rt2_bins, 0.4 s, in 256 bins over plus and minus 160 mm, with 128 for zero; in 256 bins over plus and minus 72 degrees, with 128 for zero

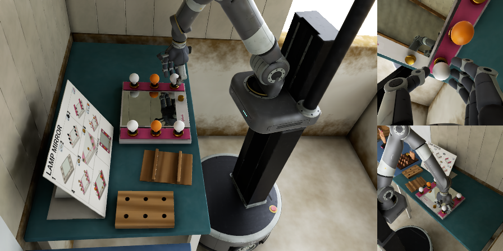R 317 -306 937, 0 0 -100, 17 -98 0, 48, tips 0 -37 176, 30 34 178, 0 35 178, -30 34 178. Base. Camera 745 837 1923, -29 -62 -73, -94 31 11

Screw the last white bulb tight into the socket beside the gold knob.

0 127 126 128 128 128 217 174 128 128 128 128 128 128 128 128 128 128 128 128 128 128 128
